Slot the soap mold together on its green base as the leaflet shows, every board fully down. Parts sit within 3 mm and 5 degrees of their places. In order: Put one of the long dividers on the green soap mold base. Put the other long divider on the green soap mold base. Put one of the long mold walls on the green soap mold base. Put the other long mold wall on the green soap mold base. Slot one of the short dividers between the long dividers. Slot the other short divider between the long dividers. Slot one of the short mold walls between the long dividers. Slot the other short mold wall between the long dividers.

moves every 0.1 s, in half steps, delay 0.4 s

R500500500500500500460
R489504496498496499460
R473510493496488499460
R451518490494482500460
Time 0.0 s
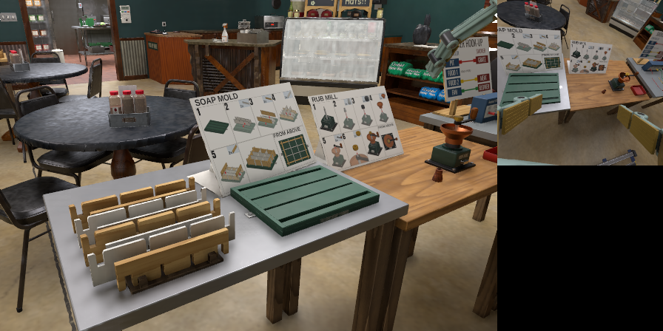C523 R618527455495576564596486524176e615387310

R433526485492478499460
R418530480492472499460
R410530479491468501460
R406530478489464503460
R406530478489462503460
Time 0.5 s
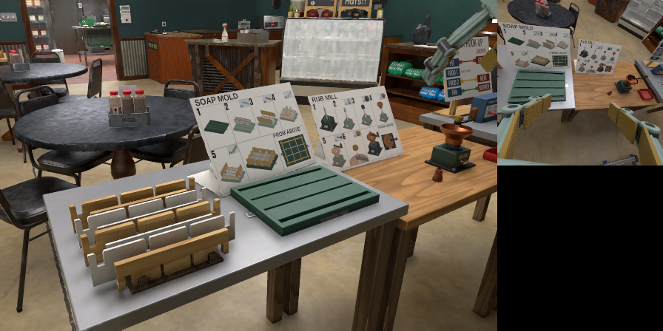C523 R610530453490579561593486533135e615387312

R406532478490462505460
R406532478490462505460
R406532478491462508461
R406530478491460508500
R406532478491460508500
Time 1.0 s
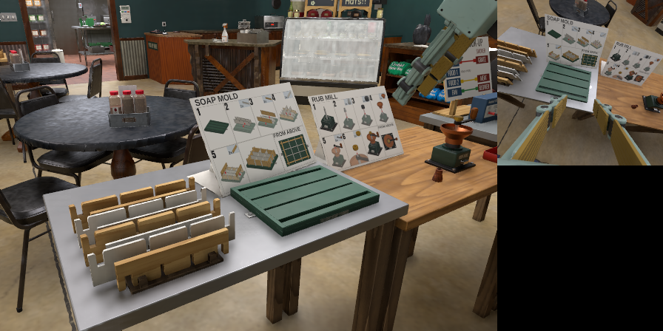C523 R586539448475584549579488560063e613388319

R406532478492462510500
R406532478492462510500
R407532476494462513500
R406532478494462513500
R408532479496462513500
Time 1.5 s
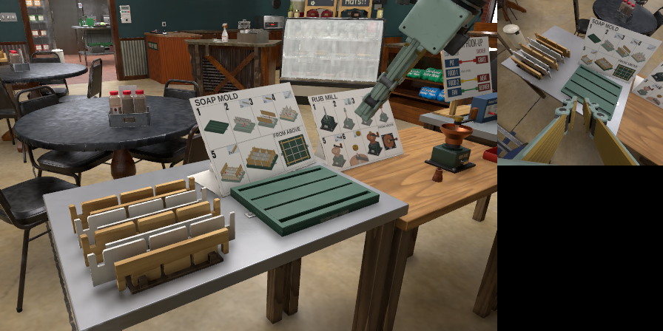C523 R561548442459586531554496584016e608391332

R406532478495464515500
R406534478495464515500
R408532479496464518500
R408532479498464518500
R408532479498466518500
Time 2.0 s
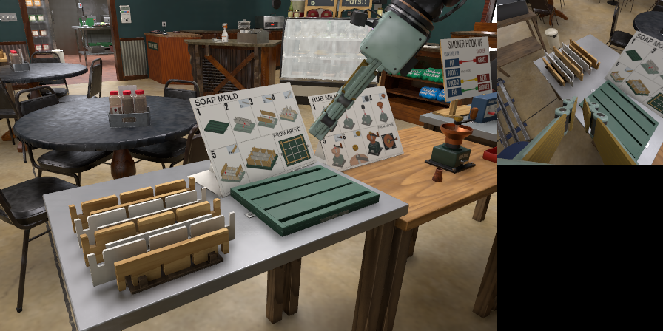C523 R536557436446583511523503597016e601397350

R406532478498468520500
R406532478500468521500
R408534479499468523500
R410536479500470521500
R409540481500474521500
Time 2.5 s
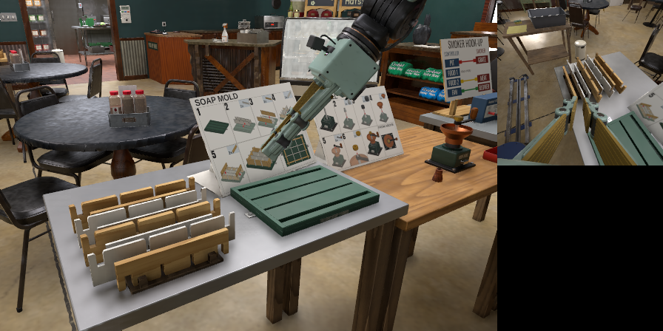C523 R511566430436576489490506599016e589407369

R410542479500476519500
R416546481499480516500
R421550483499482515500
R430552483500486513500
R443546488499490510500
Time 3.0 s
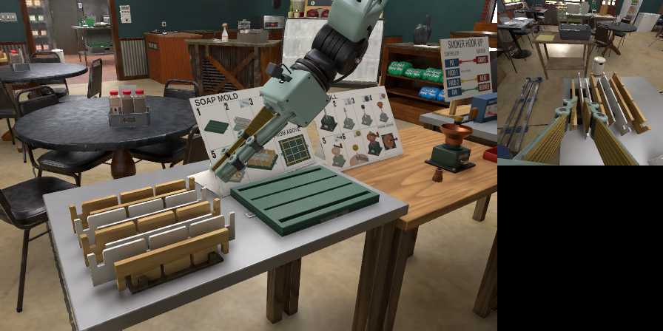C523 R486576424431566470462503592016e573422386

R461536491498494506500
R478522495
hold
R499500502
hold
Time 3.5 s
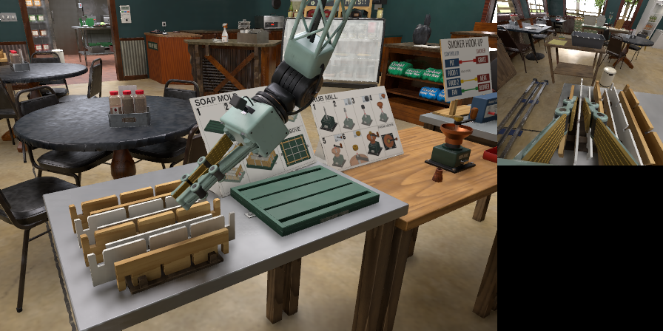C523 R468589420432560458448501585016e557438398

hold
R495508496
R484522491
R477538488500498500500
R475544486
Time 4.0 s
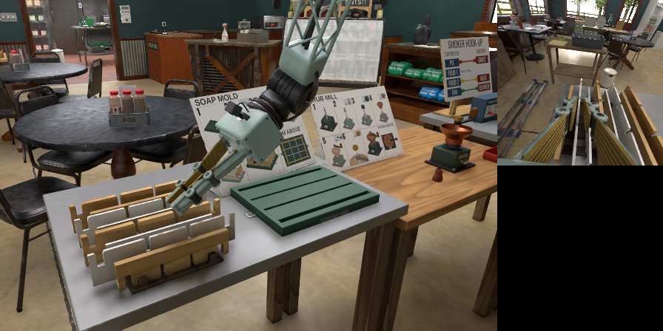C523 R466591420431559458448500585016e555441399

R479546487
R484540491
R492532498
R498522499
R501512498
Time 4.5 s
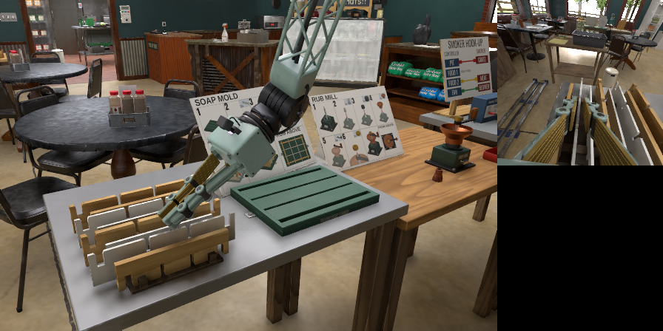C523 R461599417432559457447501585016e550446401

hold
hold
R500500500500500500484
hold
hold
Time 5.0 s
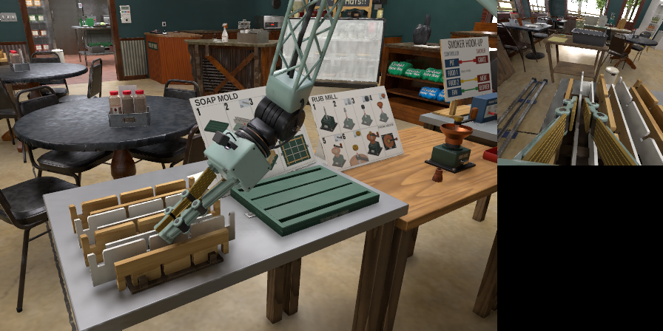C523 R460605416432559457447500585016e546452404

hold
hold
hold
hold
R500486500
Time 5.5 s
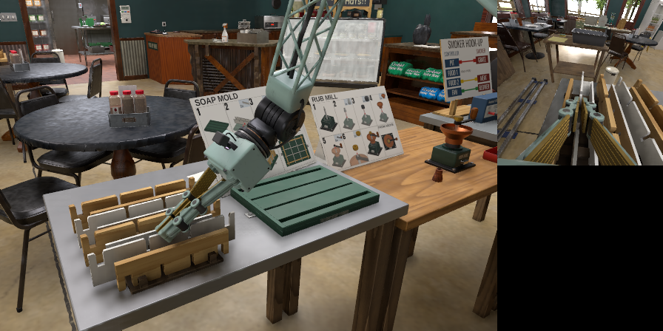C523 R460605416432559457447500585005e546452404

R500464500
R507438504
R517416512
R536412524
R555422537
R569448552
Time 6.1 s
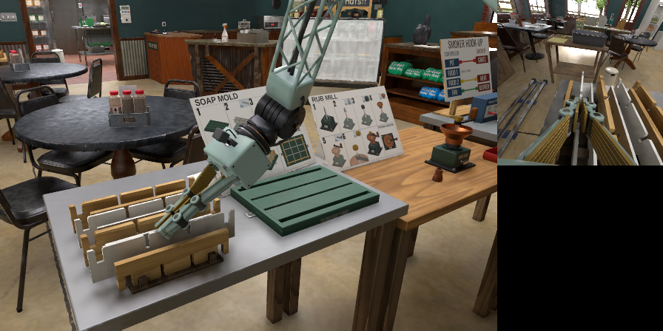C523 R459602416431559457447500585005e547449403

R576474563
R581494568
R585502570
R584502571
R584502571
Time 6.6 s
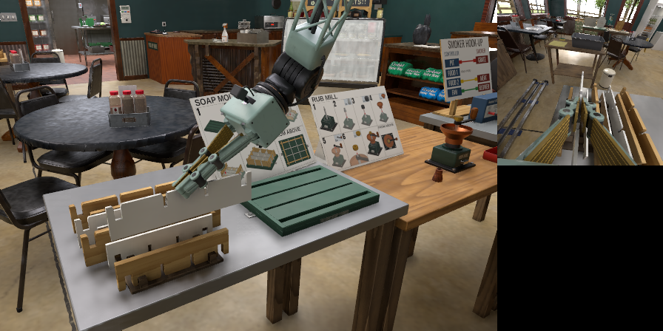C523 R471582424432560458448500585005e560436397

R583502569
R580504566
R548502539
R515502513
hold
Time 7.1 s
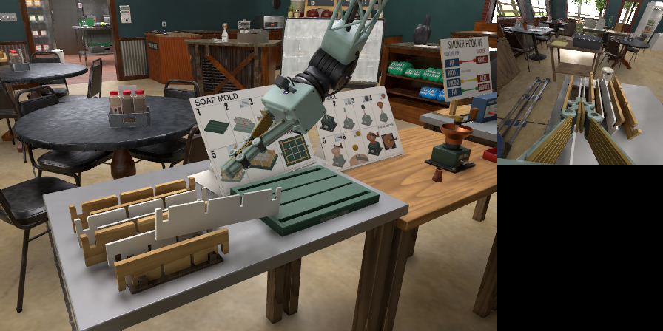C523 R493581442431559457447500585000e575440407

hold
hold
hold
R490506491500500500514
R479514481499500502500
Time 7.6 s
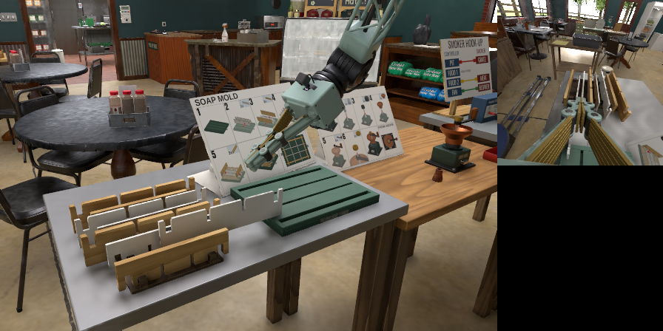C523 R504581451431559457447500585000e582443412

R464524469
R455528462499502502500
R451530457499502502500
R455528458
R464524469499502502500
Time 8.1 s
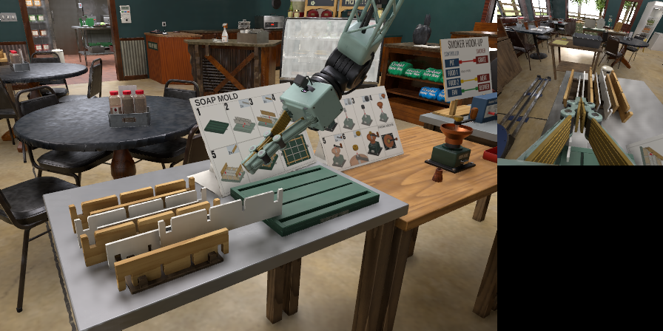C523 R502583449431559457447500585006e581443411

R475514479
R488506492
hold
R502500501
hold
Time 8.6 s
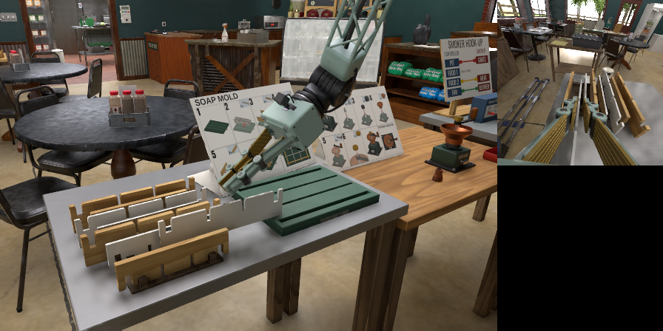C523 R490590438430557457448500585014e572445411

R500502500
R500512500
R500524500499498502500
R500528500
R500528500500500500500
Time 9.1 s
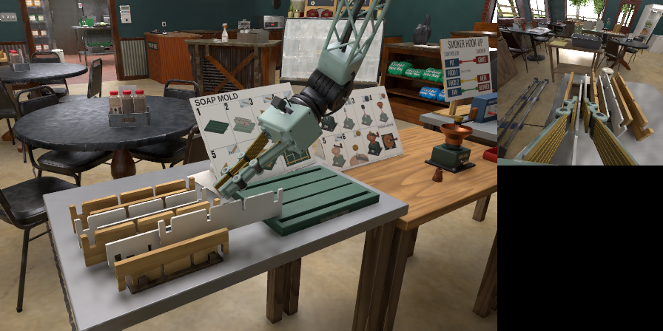C523 R488591437429557457448500586014e571446411

R500524500
R500522500
R500518500
R500512500
R500506500
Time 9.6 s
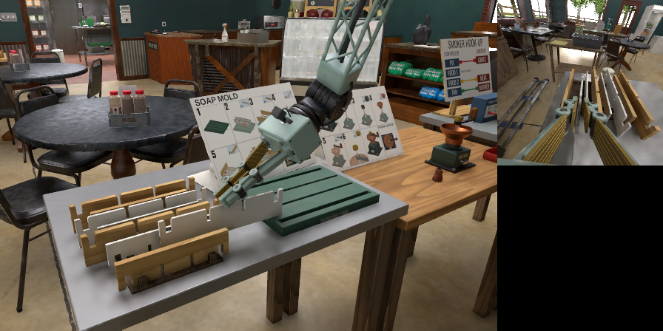C523 R488597437429556457448500585014e570450414

hold
R500500500500500500486
hold
hold
hold
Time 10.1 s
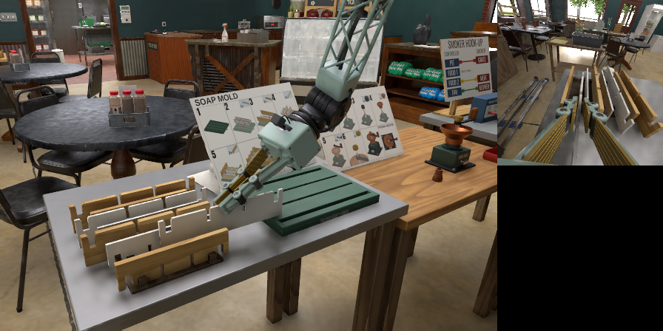C523 R488601437429556457448500585014e569453416

R500498500
R500488500
R500478500
R500470500
R502468501
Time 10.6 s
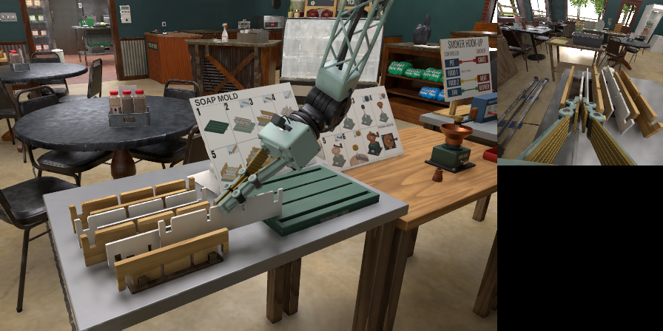C523 R488601437429556457448500585005e569453416

R510468508
R522470518
R539470534
R556466548
R567466558497500503500
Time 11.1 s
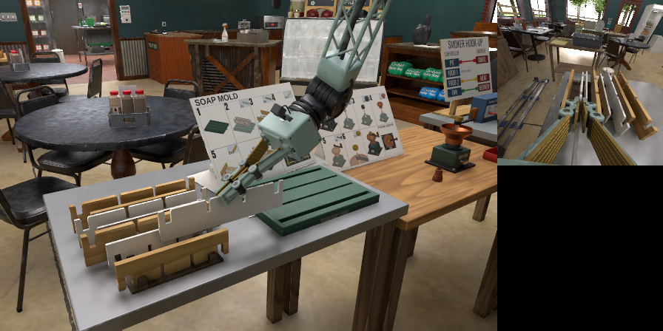C523 R489594437430557457448500585005e570449413

R571470561
R574478562
R574484562499498502500
R576492565
R576500565497500503500
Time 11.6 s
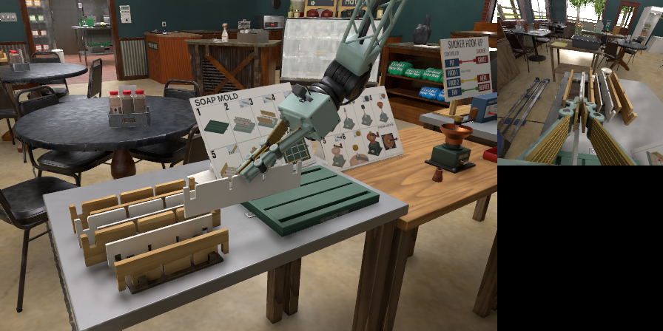C523 R502586449429556457448500585005e580446414

R576508565
R574516564
R573524561499500502500
R571532561
R564540555
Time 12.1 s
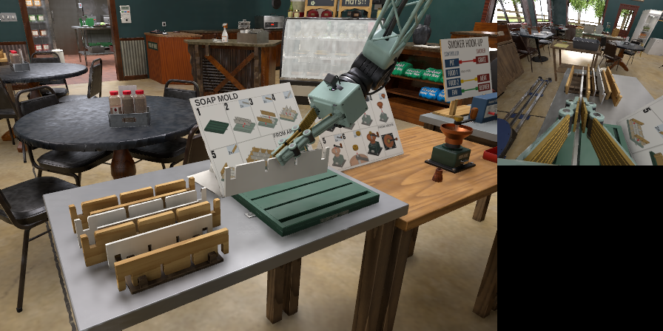C523 R523582466429554455447500585005e594451421

R553544545499502502500
R532544529
R513538513
R501522503
R500508500503500499500
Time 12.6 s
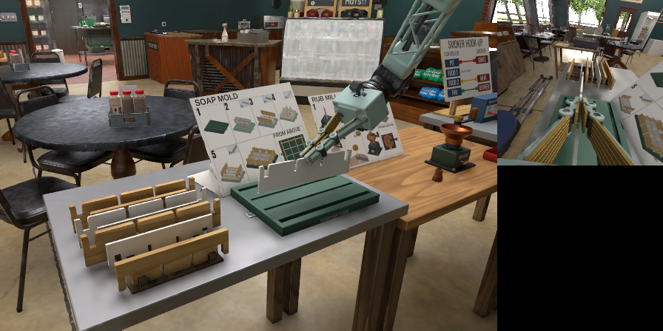C523 R542590482428553454446501584005e606465432

hold
hold
R498506499
R498512499
R498514499
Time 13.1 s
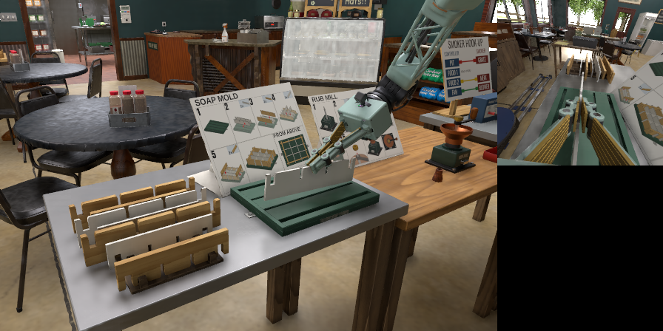C523 R546597484428552455447500585005e609472436

R500514500
R502514501
R504514501
R503510503
R503508503
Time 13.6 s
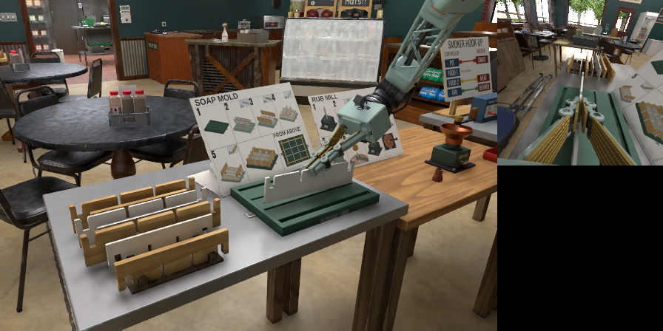C523 R545599484428552455447500585005e609474436

R500508500501500496500
R497510497504500495500
R497510497504500495500
R496510499504500495500
R496506499
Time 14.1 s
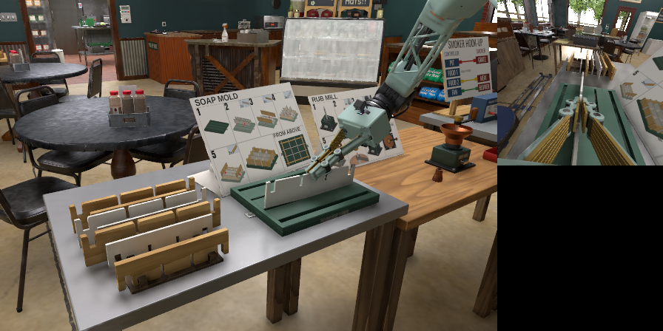C523 R546602485428553455447500585005e609476438

R498504499
hold
hold
R500500500500500500500
hold
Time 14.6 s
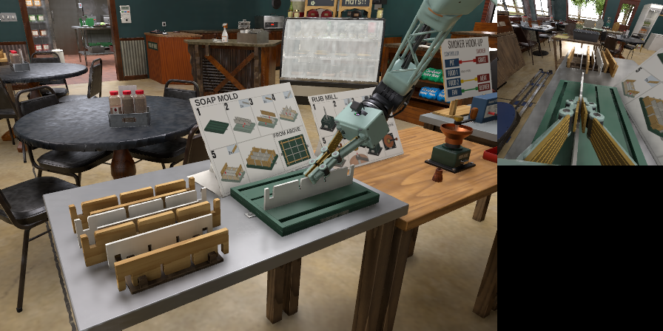C523 R545604484430556456447500585005e608474437

hold
hold
R500500500500500500514
hold
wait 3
R498486499501500498500
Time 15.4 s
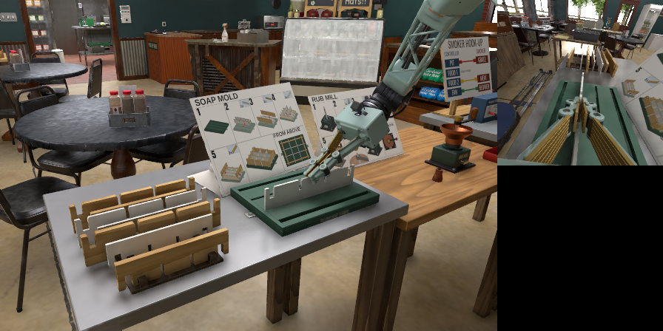C523 R545604484430556456447500585007e608474437

R496470499
R487446494
R475432492
R445446480
R419478472
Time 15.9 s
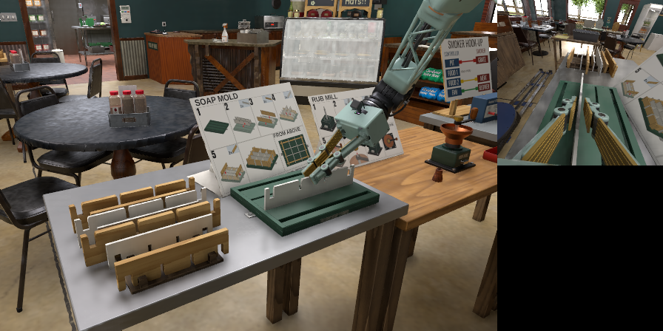C523 R545602484430557456447500585020e608473436

R401500468
R400502465
R402502466499500502500
R401504468
R401502468
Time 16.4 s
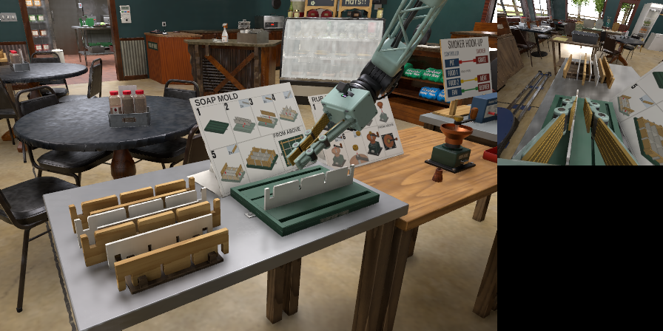C523 R531591479431558457447500585020e601463430

R402502466499502502496
R402502466
R399502467
R399502467
R401502468
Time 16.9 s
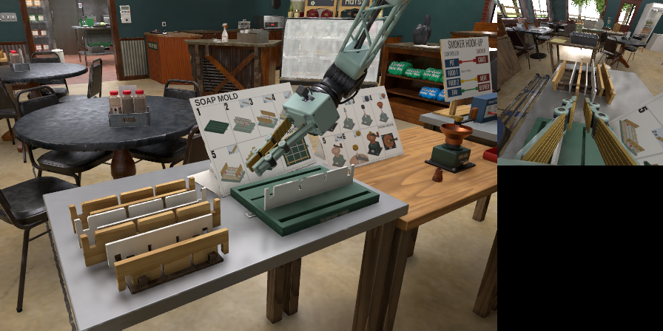C523 R504592470431557456446501584020e584461426

R402504466501502503500
R402502466
R402504466
R401504468
R406508467
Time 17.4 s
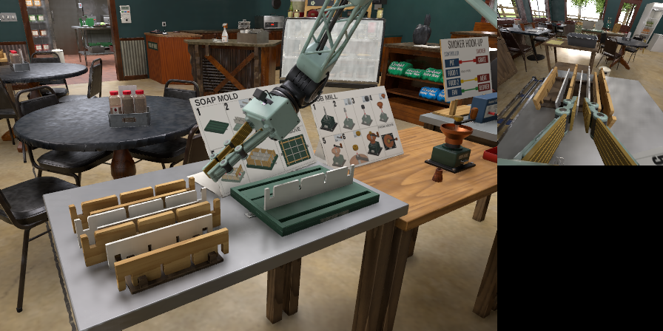C523 R477592462431557455446501584016e567461421

R412512467
R432516469
R454516479
R478510489
hold
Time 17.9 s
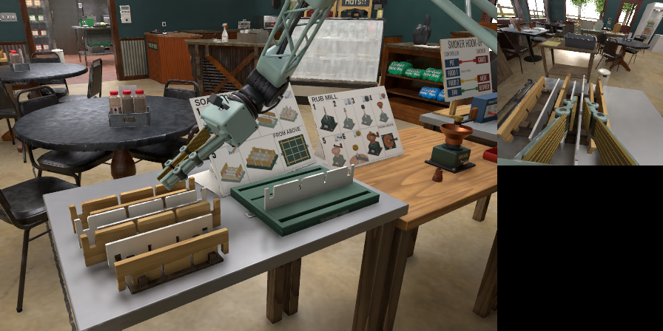C523 R451594452431557455446501584016e550464415

hold
hold
R496516499
R493532496
R489538494
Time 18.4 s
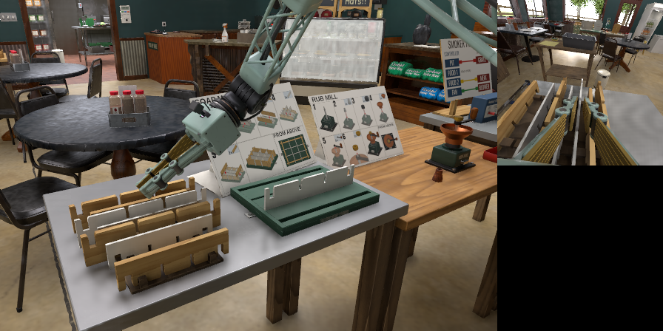C523 R442596448430556456447500585016e543466413

R489532494
R493526496
R497518497
R500506500
hold
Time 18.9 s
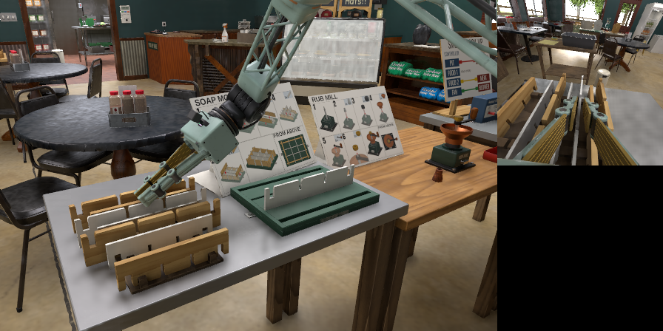C523 R440602447430556456447500585016e542469414

hold
R500500500500500500484
R500500500
hold
hold
hold
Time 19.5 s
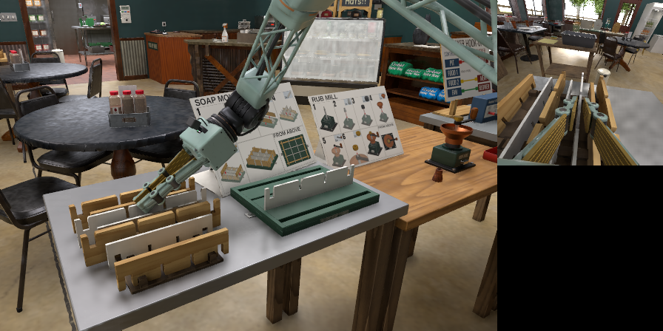C523 R440605447430556456447500585016e540472415

hold
R500488500
R500468500
R508440502
R516418509
R534412519
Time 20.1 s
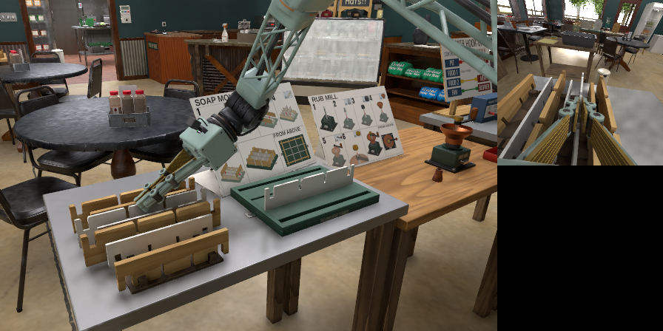C523 R440606447430556456447500585005e540472415

R555422532
R572444544
R585472549
R593492551
R597500552
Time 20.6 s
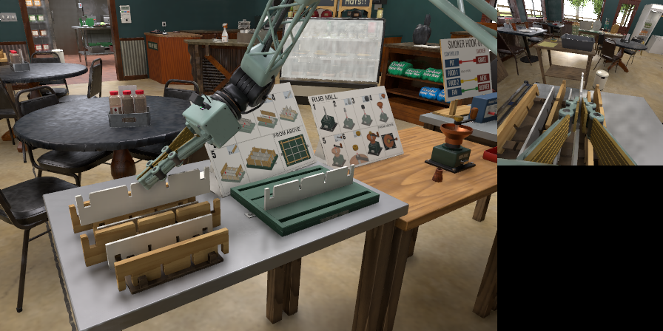C523 R443589449430557457448500585005e546460411

R597502551
R597502551
R597502552
R597502552
R595502552
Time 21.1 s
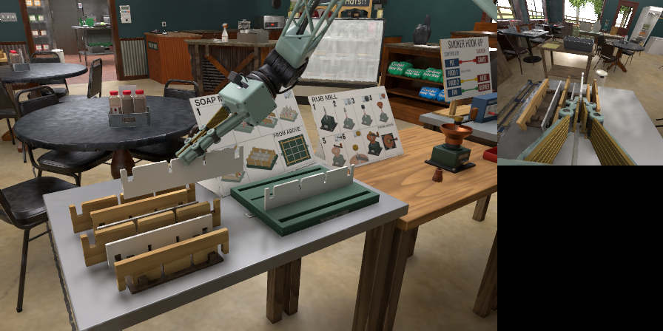C523 R466581462429556457448500585005e561457416

R595502550
R597502551
R597502552
R597502552
R595502552
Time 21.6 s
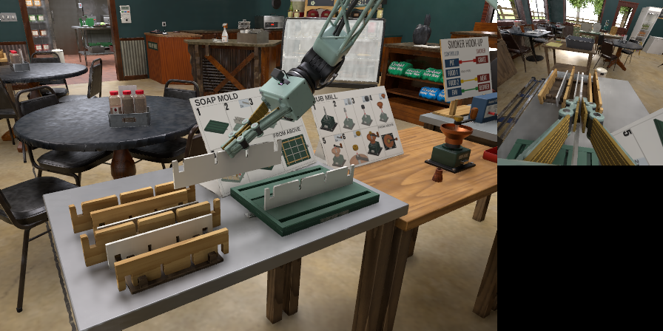C523 R492581475429556456447500585005e577460423

R595506550
R593512549
R579530542497500501500
R555560531496500505500
R530572516496500507500
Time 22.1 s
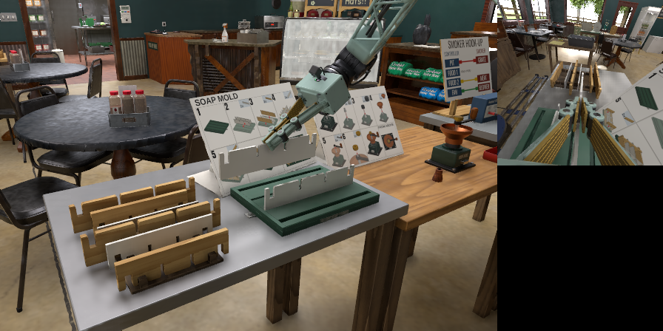C523 R519581489430556456447500585005e593466430

R511562506496500507500
R502538501
hold
R500502500
hold
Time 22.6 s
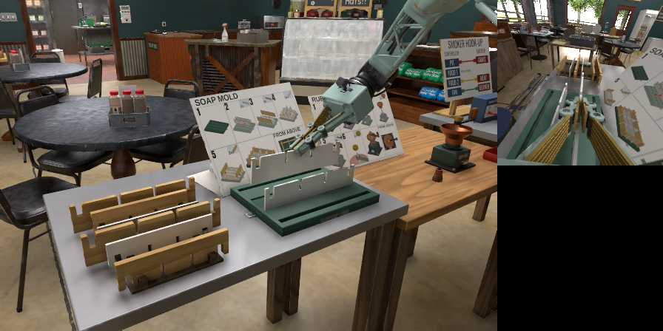C523 R537592498428553454447501585005e604480439

hold
R501506498
R501512498
R498514499500502500500
R500512500
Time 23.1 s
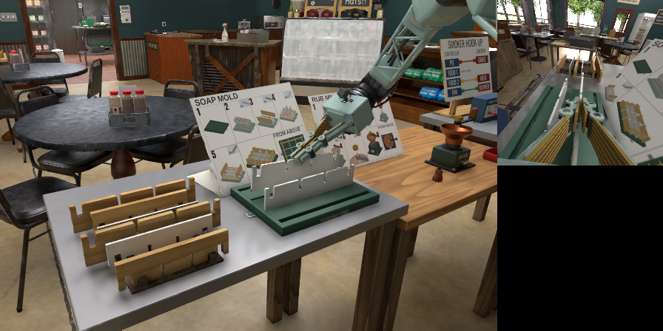C523 R537597498428552454447500585005e604484441

R502512501
R503514503502500501500
R503512503
R504510501
R500508500501500496500
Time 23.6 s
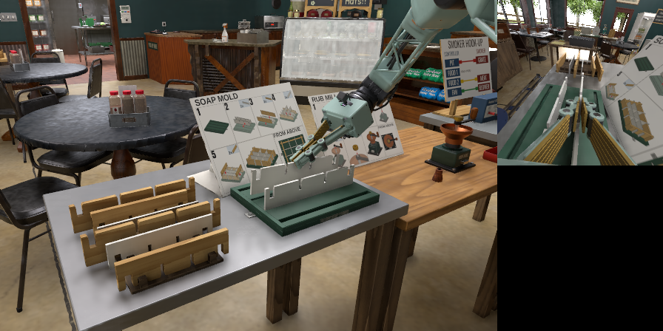C523 R537599498427552455447501585005e604485442

R498510499504500495500
R497510497504500493500
R497510497504500495500
R496506499
R498504499501500498500
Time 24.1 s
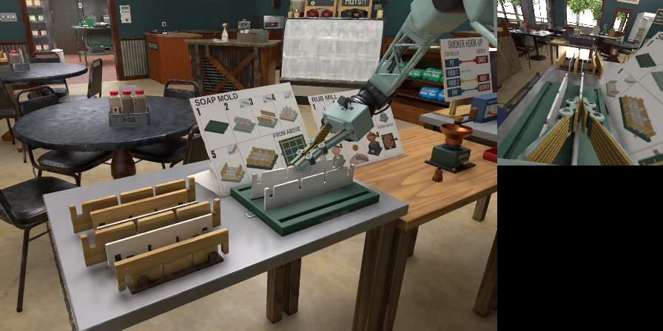C523 R537602498428553455448500585005e604486442

hold
hold
R500500500500500500500
hold
hold
hold
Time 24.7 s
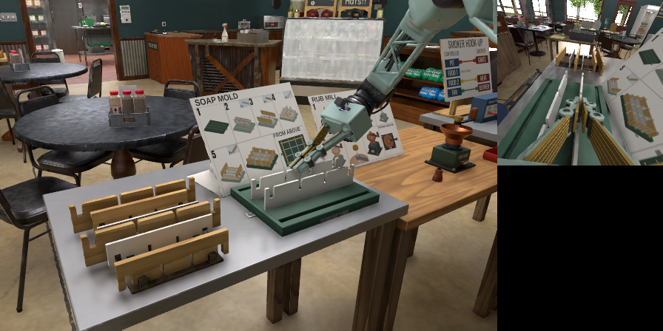C523 R536604498429556457448500585005e603485441

R500500500500500500514
hold
hold
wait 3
R500494500
R498476499
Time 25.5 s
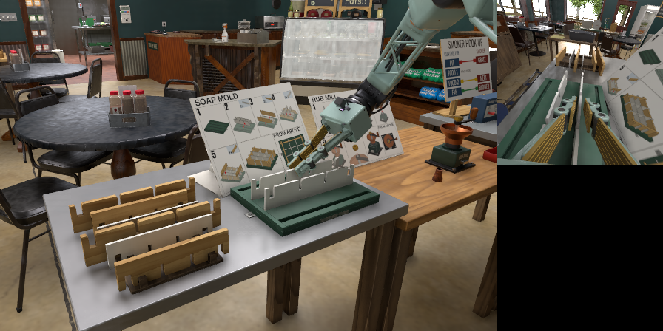C523 R536604498429556457448500585020e603485441

R494454494501500498500
R478436482
R458438467
R433466449
R418492435
R412504429
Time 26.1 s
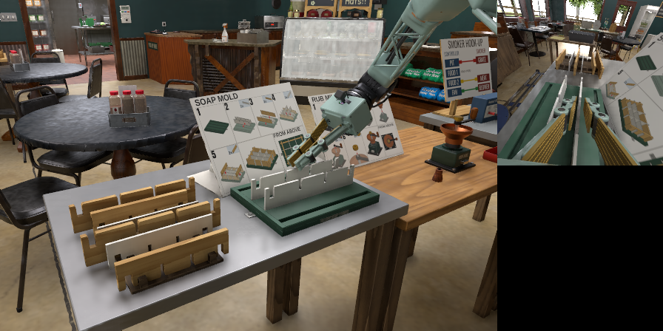C523 R536597497429556457448500585020e603481440

R413502430500498500500
R413502432
R413502432500498500503
R413502432501500498503
R413502432501500498503
